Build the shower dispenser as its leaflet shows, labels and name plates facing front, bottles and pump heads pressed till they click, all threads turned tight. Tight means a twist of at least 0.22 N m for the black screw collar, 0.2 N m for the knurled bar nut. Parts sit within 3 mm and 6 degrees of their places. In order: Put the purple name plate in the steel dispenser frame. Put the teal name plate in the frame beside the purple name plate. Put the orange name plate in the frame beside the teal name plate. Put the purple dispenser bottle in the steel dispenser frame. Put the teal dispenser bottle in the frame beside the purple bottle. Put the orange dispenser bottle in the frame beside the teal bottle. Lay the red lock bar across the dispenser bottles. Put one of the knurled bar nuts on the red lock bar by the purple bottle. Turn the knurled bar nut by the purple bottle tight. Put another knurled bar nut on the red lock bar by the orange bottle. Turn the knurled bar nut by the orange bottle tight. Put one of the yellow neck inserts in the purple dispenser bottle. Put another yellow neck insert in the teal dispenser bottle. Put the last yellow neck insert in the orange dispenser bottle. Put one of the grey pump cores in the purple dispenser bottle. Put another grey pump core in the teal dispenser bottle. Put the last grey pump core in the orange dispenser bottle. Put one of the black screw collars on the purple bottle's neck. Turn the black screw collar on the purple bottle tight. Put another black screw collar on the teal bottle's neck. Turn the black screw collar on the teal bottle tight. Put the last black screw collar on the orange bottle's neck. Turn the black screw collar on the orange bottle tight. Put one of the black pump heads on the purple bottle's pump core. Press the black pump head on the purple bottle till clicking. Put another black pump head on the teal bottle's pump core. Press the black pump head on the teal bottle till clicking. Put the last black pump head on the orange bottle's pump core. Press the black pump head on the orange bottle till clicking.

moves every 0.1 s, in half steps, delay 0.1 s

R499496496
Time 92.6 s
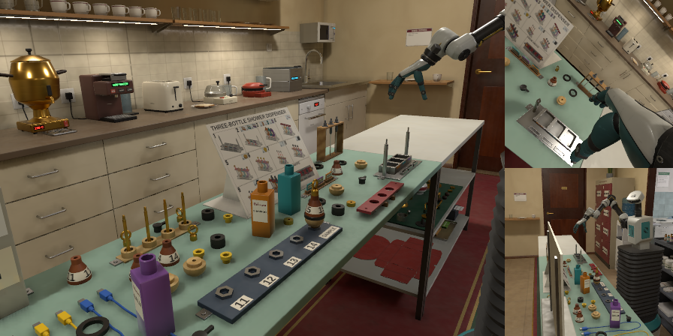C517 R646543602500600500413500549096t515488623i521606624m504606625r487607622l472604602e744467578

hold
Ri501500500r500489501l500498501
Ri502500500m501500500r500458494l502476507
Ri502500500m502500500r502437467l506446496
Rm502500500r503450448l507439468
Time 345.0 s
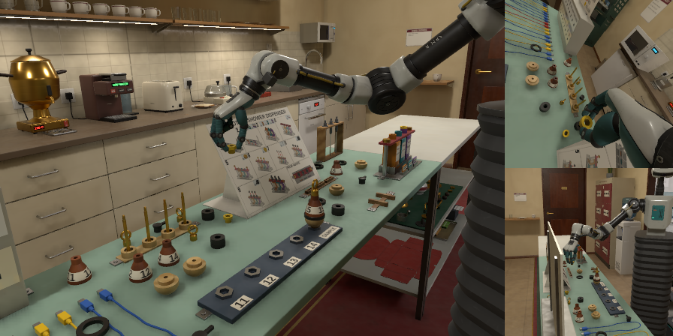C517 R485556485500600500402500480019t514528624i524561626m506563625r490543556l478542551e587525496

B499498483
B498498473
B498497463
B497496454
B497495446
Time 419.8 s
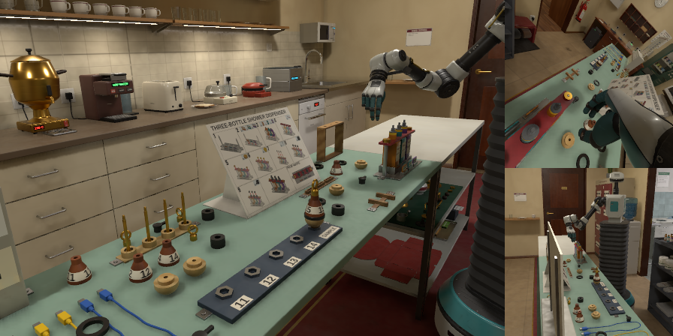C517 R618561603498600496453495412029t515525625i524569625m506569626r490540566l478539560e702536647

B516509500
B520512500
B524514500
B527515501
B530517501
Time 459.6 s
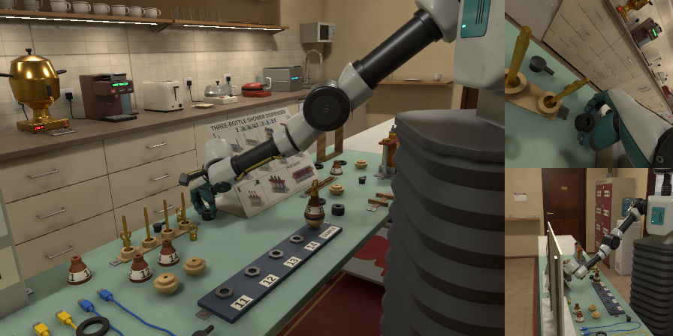C517 R464609500514598513434499575038t515520624i523573625m506573625r490540566l479539559e540527446

Ri500495500m500495500
Rt500503500i500495500m500495500
Rt500499500i500495500m500497500
Rt500504499i500498499m500498499
Rt501513498i500495499m500495498r500500498l500500498
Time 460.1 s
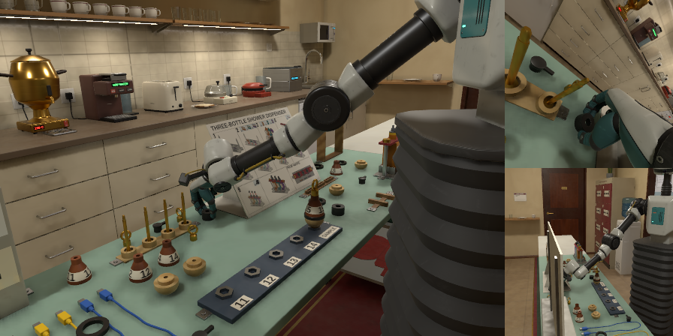C517 R464609500514598513434499575032t515521624i524568625m506568625r490540566l479539559e540527446

Rt502522495i499493498m500492497r500500497
Rt502522494i499491497m500491496r500500497l500500497
Rt502522494i498488497m500489496r500500497
R502492498r500500497l501501498
R502476500r500500497l501501498
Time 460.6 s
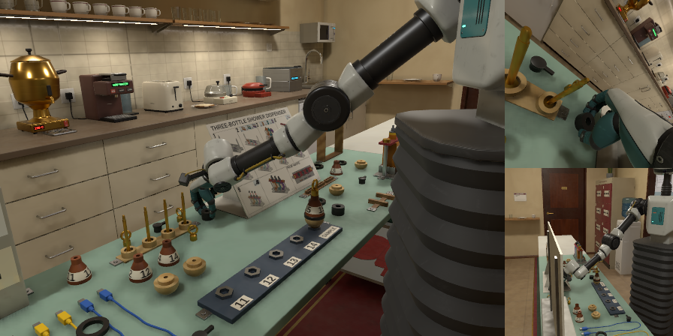C517 R464609500514598513434499575029t515523624i524568625m506568625r490540561l479540555e540527446

R502454500r500500497l500501498
R504430497
R506412497r500501497l500500498
R508396497
R510388496l500501498
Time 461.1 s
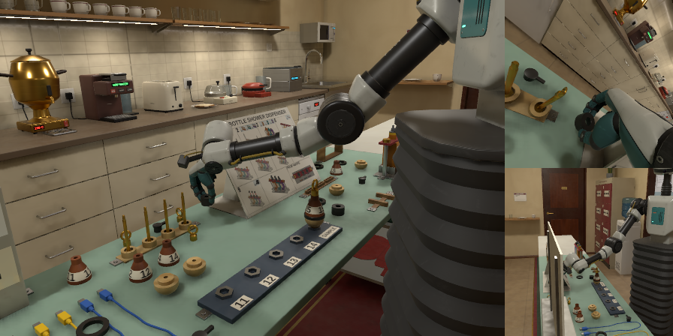C517 R465593500514598513434499575029t515523624i523568626m506568625r490541558l479541553e549535446

R519384495
R532388495r499501499l500501499
R550398494
R568412493
R588436492r500502499
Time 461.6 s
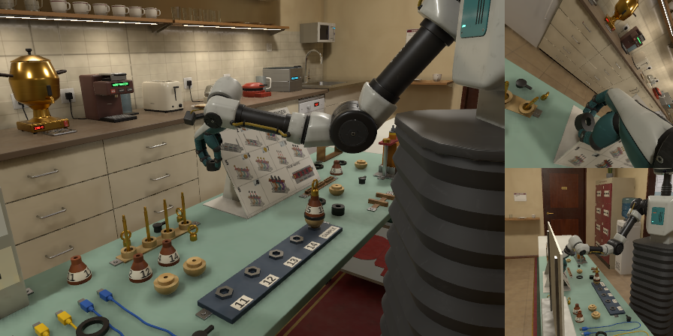C517 R474567499513598514433499575029t515523624i523568626m506568625r490542556l478542551e557540448

R600456494
R606470505
R603472520
R583472539
R563472553
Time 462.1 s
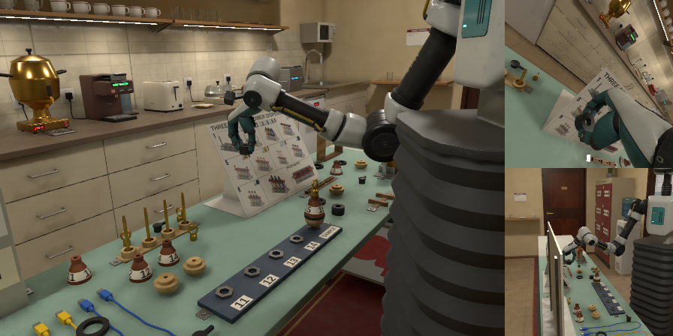C517 R500559504514598514433499575029t515523624i523568626m506568625r490543556l478542551e578546459

R541476554
R524480545
R510486527
R503492508
hold
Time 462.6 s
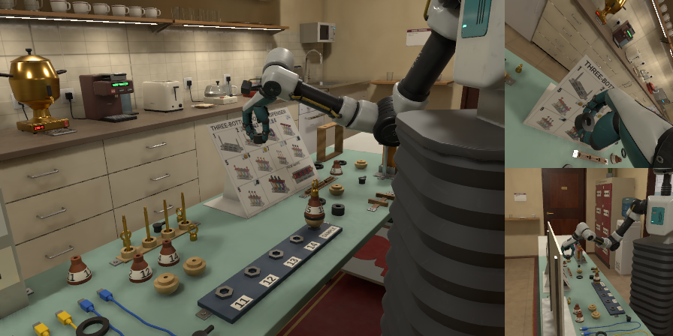C517 R504556512514598513434499575029t515523624i523568626m506568625r490543556l478542551e585541471

hold
hold
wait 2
R500498500
hold
R500498498
